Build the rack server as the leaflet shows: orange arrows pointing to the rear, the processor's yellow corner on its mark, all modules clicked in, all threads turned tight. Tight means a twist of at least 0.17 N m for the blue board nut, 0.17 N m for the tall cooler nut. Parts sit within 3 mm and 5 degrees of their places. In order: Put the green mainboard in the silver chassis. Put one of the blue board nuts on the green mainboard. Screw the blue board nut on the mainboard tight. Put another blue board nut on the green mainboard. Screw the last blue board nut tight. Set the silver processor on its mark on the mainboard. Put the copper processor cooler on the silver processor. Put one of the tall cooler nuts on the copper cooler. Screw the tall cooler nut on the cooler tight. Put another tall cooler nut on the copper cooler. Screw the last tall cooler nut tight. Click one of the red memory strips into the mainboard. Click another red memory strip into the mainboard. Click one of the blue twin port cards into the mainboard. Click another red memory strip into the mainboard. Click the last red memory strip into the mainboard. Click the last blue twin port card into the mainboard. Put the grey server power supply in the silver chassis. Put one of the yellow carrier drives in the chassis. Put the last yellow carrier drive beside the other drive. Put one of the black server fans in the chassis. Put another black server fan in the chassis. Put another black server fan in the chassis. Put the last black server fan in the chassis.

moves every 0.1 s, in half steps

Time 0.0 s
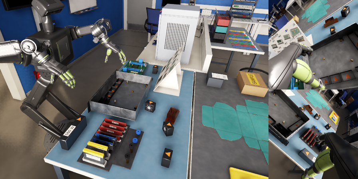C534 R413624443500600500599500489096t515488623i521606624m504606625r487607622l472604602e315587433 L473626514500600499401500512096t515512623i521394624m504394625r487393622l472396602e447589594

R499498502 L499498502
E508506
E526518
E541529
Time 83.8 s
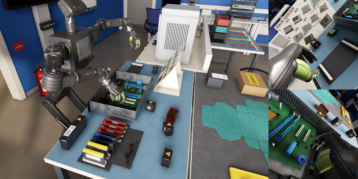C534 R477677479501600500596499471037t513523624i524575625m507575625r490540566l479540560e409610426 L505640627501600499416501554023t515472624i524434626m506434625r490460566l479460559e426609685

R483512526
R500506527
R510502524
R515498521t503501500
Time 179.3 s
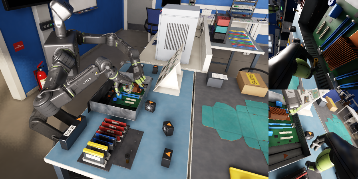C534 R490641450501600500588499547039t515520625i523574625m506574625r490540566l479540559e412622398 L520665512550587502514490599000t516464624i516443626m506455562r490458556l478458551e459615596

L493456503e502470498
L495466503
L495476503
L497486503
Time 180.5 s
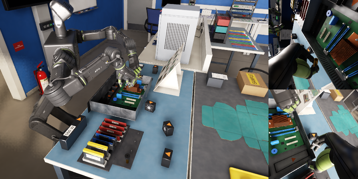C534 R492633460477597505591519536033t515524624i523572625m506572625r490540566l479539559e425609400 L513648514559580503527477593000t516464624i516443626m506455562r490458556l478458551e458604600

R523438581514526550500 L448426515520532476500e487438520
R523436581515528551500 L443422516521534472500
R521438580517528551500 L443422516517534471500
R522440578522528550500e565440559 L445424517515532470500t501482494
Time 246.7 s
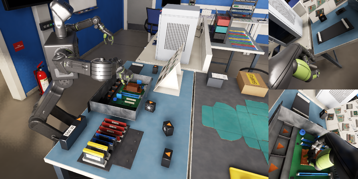C534 R489669522505600502559495580016t515532624i523564625m506561625r490543556l478542551e467597429 L447640645501600501400501504015t515474624i515432625m506457574r490460566l479461559e352618657

hold
Rt503510497i499492498m500496499
Rt501503499i500497499m500499499
Rt500499500i500501500m500501500
Rt500497500i500503500m500503500
Rt500495500i500505500m500505500
Rt500488500i500512500m500513500r500498503l500498504
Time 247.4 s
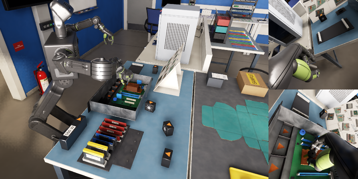C534 R488669523505600502559495580022t515529624i524567625m506564625r490543556l478542551e467597429 L447640645501600501400501504015t515474624i515432625m506457574r490460566l479461559e352618657

Rt500490500i500508500m500512500r500496505l500499503
Rt500494500i500504500m500507500r500499505l501498506
Rr500499503l501500503
Rr500500502l500500503
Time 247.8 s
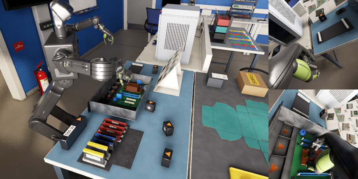C534 R488669523505600502559495580040t515520624i524574625m506575625r490541561l479540556e467597429 L447640645501600501400501504015t515474624i515432625m506457574r490460566l479461559e352618657

R500500498r500500502l500500502
R506498499500494502500r500500502
R513496499499486504500r500500502
R518494500499482506500r500500502l500500501
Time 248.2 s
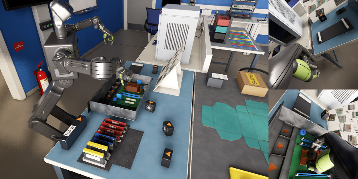C534 R490669523504600502555497583040t515520624i524574625m506575625r490541563l478540558e467596430 L447640645501600501400501504015t515474624i515432625m506457574r490460566l479461559e352618657

R518494500499482506500r500500502
R510494500500488502500r500500502
R502496498l501499501
hold
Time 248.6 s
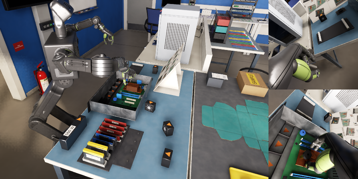C534 R492668523501600501548499588040t515520624i524574625m506575625r490540566l479539559e467594431 L447640645501600501400501504015t515474624i515432625m506457574r490460566l479461559e352618657

hold
R502498502
R502498509
R495500515
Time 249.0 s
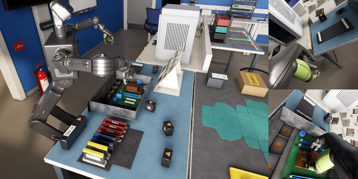C534 R493668525501600501548498588040t515519624i524574625m506575625r490540566l479539560e468594432 L447640645501600501400501504015t515474624i515432625m506457574r490460566l479461559e352618657

R484500517
R478498516e508494512
R478498518t504503500e509494516
R487498522t506505500
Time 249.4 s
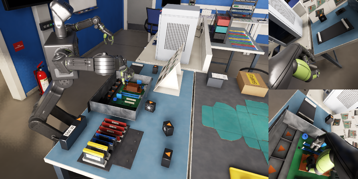C534 R489668528501600501548499588047t511513624i524574625m506575625r490540566l479539560e469593435 L447640644501600501400501505015t515474624i515432625m506457574r490460566l479461559e352618657

R497498524t507508500
R508496518t505511500
R520496513t502512499
R528498504t499512499
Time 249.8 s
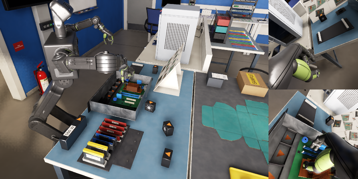C534 R490668532501600501548499588042t523518625i524574625m506575625r490540566l479539560e472593438 L446640645501600501400501504015t515474624i515432625m506457574r490460566l479461559e352618657

R532498495t495511499
R534494487t491506499
R530492484500500500500t490500500
R516490475t492495500
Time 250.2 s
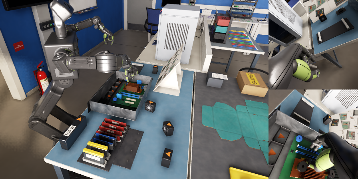C534 R497667530501600501548499588033t515527623i524574625m506575625r490540566l479539560e471592438 L447640645501600501400501504015t515474624i515432625m506457574r490460566l479461559e352618657

R501490466t498494501
R482500469t500494501e483498474
R471510481t502495501
R472510498
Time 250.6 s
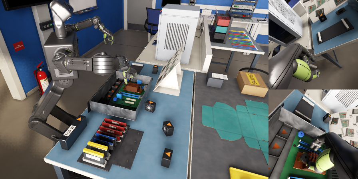C534 R493668525501600501548498588039t514520624i524574625m506575625r490540566l479539560e468592433 L447640645501600501400501504015t515474624i515432625m506457574r490460566l479461559e352618657

R476504509
R478498518
R479498520
R487498522t505505499
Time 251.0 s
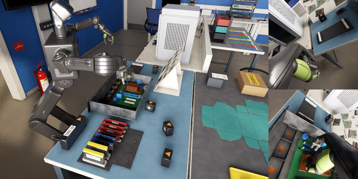C534 R489668528501600501548499588047t512513625i524574625m506575625r490540566l479539560e469593435 L447640645501600501400501505015t515474624i515432625m506457574r490460566l479461559e352618657

R497498522t505508499
R510496519t504511499
R520496513t502512499
R528496504t499513499
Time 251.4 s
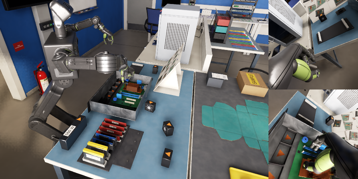C534 R490668531500600501548499588041t522518624i524574625m506575625r490540566l479539560e471593438 L446640645501600501400501504015t515474624i515432625m506457574r490460566l479461559e352618657

R532496495t495510499
R535494489t491508499e498490502
R534492485
R520490476t489497500
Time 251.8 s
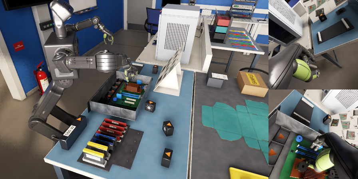C534 R497667530501600501548499588032t516527623i524574625m506575625r490540566l479539560e471592438 L447640645501600501400501504015t515474624i515432625m506457574r490460566l479461559e352618657

R503490466t497494501
R482500469t500493501
R469510481
R470510497
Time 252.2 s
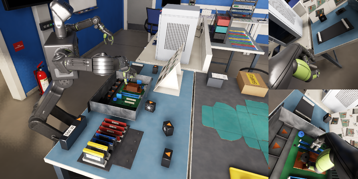C534 R493668525501600501548499588039t514520624i524574625m506575625r490540566l479539560e468593433 L447640645501600501400501504015t515474624i515432625m506457574r490460566l479461559e352618657

R477502511
R480498518t502500500
R479498520
R487498522t506505500
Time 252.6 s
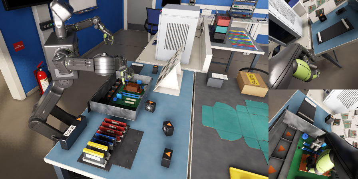C534 R489668528501600501548499588047t512513624i524574625m506575625r490540566l479539560e469593434 L447640644501600501400501505015t515474624i515432625m506457574r490460566l479461559e352618657

R497498524t506508500e513492523
R508496518t504511500
R520496513t502512499
R528498504t499512499
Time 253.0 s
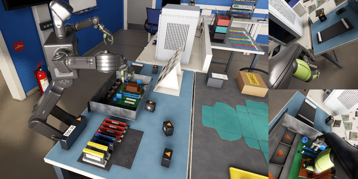C534 R490668532500600501548499588041t522518625i524574625m506575625r490540566l479539560e472592438 L446640645501600501400501504015t515474624i515432625m506457574r490460566l479461559e352618657

R532498495t495509499
R535494489t491507499
R532490485t488501500
R518490475t492496500
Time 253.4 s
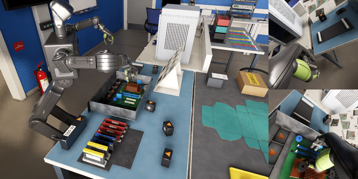C534 R497667530501600501548499588033t515526624i524574625m506575625r490540566l479539560e471592438 L447640645501600501400501504015t515474624i515432625m506457574r490460566l479461559e352618657

R501490467t498494501
R482500469t501494501
R472510479
R470510497t501497500
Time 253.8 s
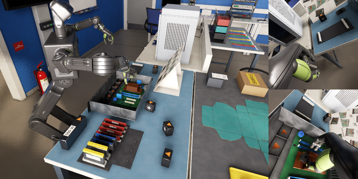C534 R493668525501600501548499588039t514520625i524574625m506575625r490540566l479539560e468593433 L447640645501600501400501504015t515474624i515432625m506457574r490460566l479461559e352618657

R475504511
R480498518e509494516
R482498518t503502500
R487498522t505505500
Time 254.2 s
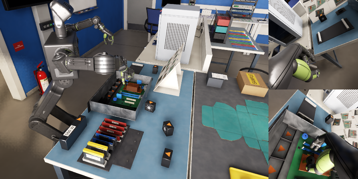C534 R489668528501600501548499588047t512512624i524574625m506575625r490540566l479539560e469592435 L447640645501600501400501505015t515474624i515432625m506457574r490460566l479461559e352618657

R495496523t506508500
R508496518t505511499
R520498513t502512499
R528498504t499513499
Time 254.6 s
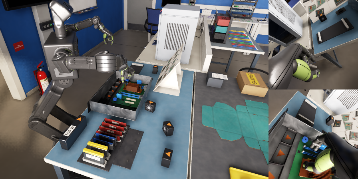C534 R490668531500600501548499588042t523517624i524574625m506575625r490540566l479539560e472592438 L446640645501600501400501504015t515474624i515432625m506457574r490460566l479461559e352618657

R532496495t495511499
R535494489t491508499
R534492485t488501499
R520490476t492496500
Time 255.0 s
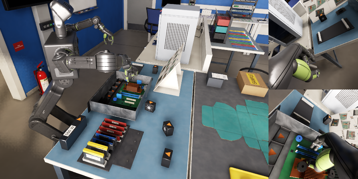C534 R497667530501600501548499588032t515527623i524574625m506575625r490540566l479539560e471592438 L447640645501600501400501504015t515474624i515432625m506457574r490460566l479461559e352618657

R501490467t498493501e483492476
R482500469t501493501
R469510481
R470510497
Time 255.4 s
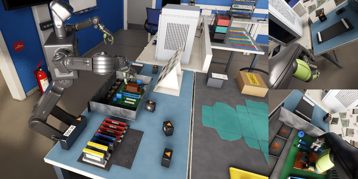C534 R493668525501600501548499588039t514520624i524574625m506575625r490540566l479539560e468592433 L447640645501600501400501504015t515474624i515432625m506457574r490460566l479461559e352618657

R477504511
R480498518
R480498518t504502500
R487498522t506505500
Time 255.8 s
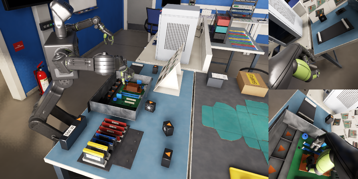C534 R489668528501600501548499588047t512513624i524574625m506575625r490540566l479539560e469593435 L447640644501600501400501505015t515474624i515432625m506457574r490460566l479461559e352618657

R497496524t507508500
R508496520t505511500
R520496513t502513500
R528496504t499513499
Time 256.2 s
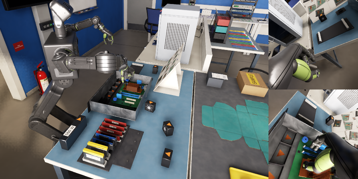C534 R490668531500600501548499588042t523518625i524574625m506575625r490540566l479539560e471593438 L446640645501600501400501504015t515474624i515432625m506457574r490460566l479461559e352618657

R532496495t495511499e499488504
R535494489t491507499
R532492487t489500500
R515482477t493495500
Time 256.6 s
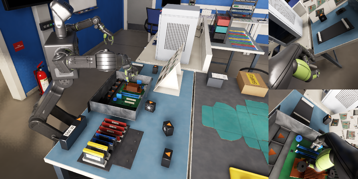C534 R497667530500600501548499588032t515527624i524574625m506575625r490540566l479539560e471591439 L447640645501600501400501504015t515474624i515432625m506457574r490460566l479461559e352618657

R503474468t498493500
R497480477t501493501
R498492491
hold
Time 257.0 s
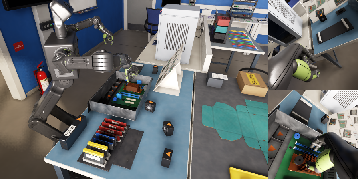C534 R497664526501600501548498588040t515520625i524574625m506575625r490540566l479539560e468590435 L447640645501600501400501504015t515474624i515432625m506457574r490460566l479461559e352618657

hold
hold
hold
R484514490
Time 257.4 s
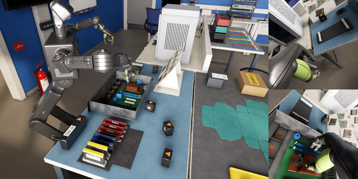C534 R497664526501600501548499588040t515519625i524574625m506575625r490540566l479539560e468590435 L447640645501600501400501504015t515474624i515432625m506457574r490460566l479461559e352618657

R470528487
R468522497
R475506509
R478498516
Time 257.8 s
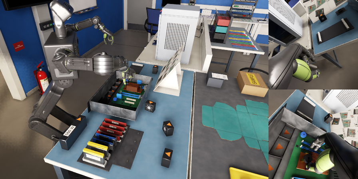C534 R491668526501600501548499588043t512516625i524574625m506575625r490540566l479539560e469592434 L447640645501600501400501505015t515474624i515432625m506457574r490460566l479461559e352618657

R479498520
R487496522t505505499
R497496524t506508499
R510496519t504511499
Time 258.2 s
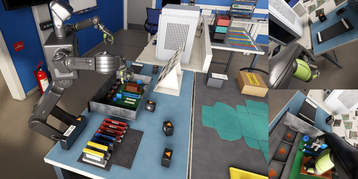C534 R489668530500600501548499588047t517513625i524574625m506575625r490540566l479539560e471592437 L446640645501600501400501505015t515474624i515432625m506457574r490460566l479461559e352618657

R520496513t501512499e507490516
R528496504t498513499
R532498495t495510499
R535494489t491509499
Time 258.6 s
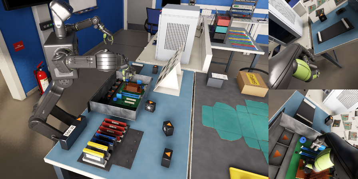C534 R493668532500600501548499588032t524527623i524574625m506575625r490540566l479539560e472591439 L446640645501600500400501504015t515474624i515432625m506457574r490460566l479461559e352618657

R534490485t488503499
R518490475500500500500t492496500
R501490467t498493501
R482498469t501493501
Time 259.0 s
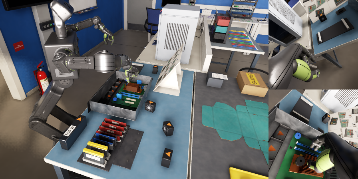C534 R497666526501600501548499588036t513523624i524574625m506575625r490540566l479539560e469591436 L447640645501600501400501505015t515474624i515432625m506457574r490460566l479461559e352618657

R469510481
R470510497
R477504511
R480498518
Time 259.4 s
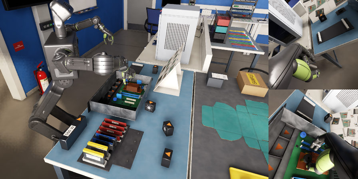C534 R491668526501600501548499588043t511516624i524574625m506575625r490540566l479539560e469592434 L447640645501600501400501504015t515474624i515432625m506457574r490460566l479461559e352618657

R479498520e509494516
R487498522t505505500
R497496524t506508500
R508496520t505511500
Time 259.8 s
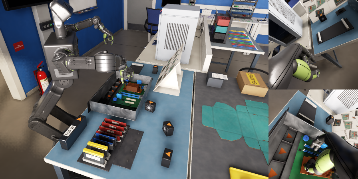C534 R489668530500600501548499588047t517512625i524574625m506575625r490540566l479539560e471592437 L446640645501600501400501504015t515474624i515432625m506457574r490460566l479461559e352618657

R520496513t502512500
R528498502t499512499
R532498495t495511499
R535494489t491507499
